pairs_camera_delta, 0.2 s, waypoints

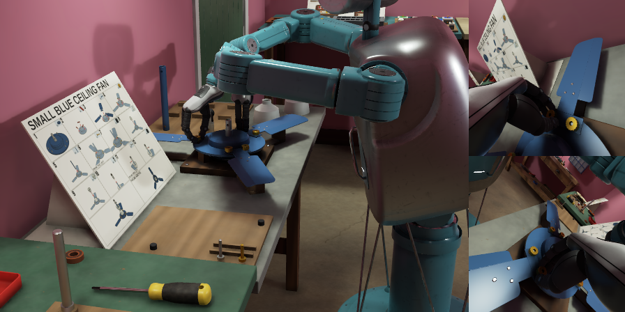R 27 -84 1723, 2 93 36, -17 36 -92, 12, tips 15 33 124, 23 60 125, 6 59 125. L -98 -55 1655, 2 93 36, 78 -23 58, 12, tips 16 -34 124, 24 -61 125, 6 -60 125. Base. Camera 616, -2 -93 -36

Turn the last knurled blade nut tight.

R: position x=+0 y=+0 z=-1 rotation rx=+0.3 ry=+14.5 rz=+5.6 grip=-12 thumb thumb_x=+3 thumb_y=+26 thumb_z=-10 index index_x=-2 index_y=-12 index_z=-4 middle middle_x=-1 middle_y=-12 middle_z=-5 | L: position x=-1 y=+0 z=-1 rotation rx=+0.3 ry=+14.5 rz=+5.5 grip=-12 thumb thumb_x=+1 thumb_y=-17 thumb_z=-6 index index_x=-1 index_y=+8 index_z=-3 middle middle_x=+0 middle_y=+6 middle_z=-3 | base forward=+0 left=+0 turn_left=+0.0
